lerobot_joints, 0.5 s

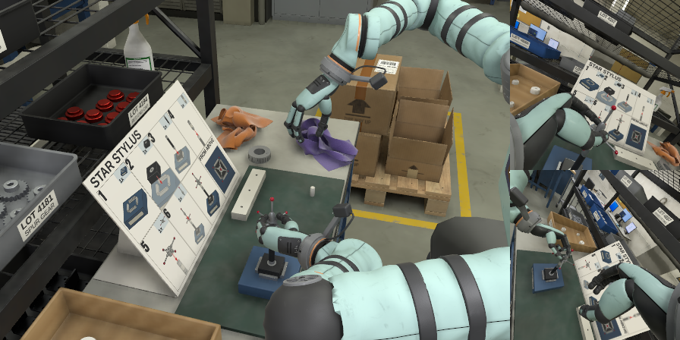R joints 73 74 -57 129 96 -75 61, 418 -152 1143, 0 0 -100, 82 58 0, 28, tips 12 19 104, 20 59 105, 6 60 105. L joints 81 42 -110 121 133 83 -4, 453 -7 1042, 38 -88 -28, -92 -39 0, 6, tips 13 -26 104, 13 -52 105, 6 -37 62. Torso joints 340. Base. Camera 284 649 1649, 24 -77 -59, -96 -28 -2
{"right_j1.pos": 72.8, "right_j2.pos": 74.5, "right_j3.pos": -56.6, "right_j4.pos": 128.9, "right_j5.pos": 96.3, "right_j6.pos": -75.1, "right_j7.pos": 61.3, "right_grip.pos": 35, "right_thumb_x.pos": 12.2, "right_thumb_y.pos": 19.2, "right_thumb_z.pos": 104.4, "right_index_x.pos": 19.8, "right_index_y.pos": 59.5, "right_index_z.pos": 104.9, "right_middle_x.pos": 5.8, "right_middle_y.pos": 59.9, "right_middle_z.pos": 104.8, "left_j1.pos": 81.0, "left_j2.pos": 42.1, "left_j3.pos": -109.9, "left_j4.pos": 120.8, "left_j5.pos": 132.9, "left_j6.pos": 83.1, "left_j7.pos": -4.1, "left_grip.pos": 7, "left_thumb_x.pos": 12.9, "left_thumb_y.pos": -25.9, "left_thumb_z.pos": 104.3, "left_index_x.pos": 13.3, "left_index_y.pos": -51.7, "left_index_z.pos": 105.5, "left_middle_x.pos": 5.6, "left_middle_y.pos": -36.8, "left_middle_z.pos": 62.1, "t1.pos": 340.3, "forward.pos": 0.0, "left.pos": 0.0, "turn_left.pos": 0.0}

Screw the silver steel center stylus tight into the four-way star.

{"right_j1.pos": 72.8, "right_j2.pos": 74.5, "right_j3.pos": -56.6, "right_j4.pos": 128.9, "right_j5.pos": 96.3, "right_j6.pos": -75.1, "right_j7.pos": 61.3, "right_grip.pos": 35, "right_thumb_x.pos": 12.4, "right_thumb_y.pos": 19.3, "right_thumb_z.pos": 104.4, "right_index_x.pos": 19.9, "right_index_y.pos": 59.7, "right_index_z.pos": 104.7, "right_middle_x.pos": 5.8, "right_middle_y.pos": 60.4, "right_middle_z.pos": 104.9, "left_j1.pos": 81.0, "left_j2.pos": 42.1, "left_j3.pos": -109.9, "left_j4.pos": 120.8, "left_j5.pos": 132.9, "left_j6.pos": 83.1, "left_j7.pos": -4.1, "left_grip.pos": 0, "left_thumb_x.pos": 14.9, "left_thumb_y.pos": -45.8, "left_thumb_z.pos": 97.2, "left_index_x.pos": 16.6, "left_index_y.pos": -30.8, "left_index_z.pos": 97.2, "left_middle_x.pos": 5.5, "left_middle_y.pos": -36.8, "left_middle_z.pos": 60.1, "t1.pos": 340.3, "forward.pos": 0.1, "left.pos": 0.2, "turn_left.pos": 0.0}
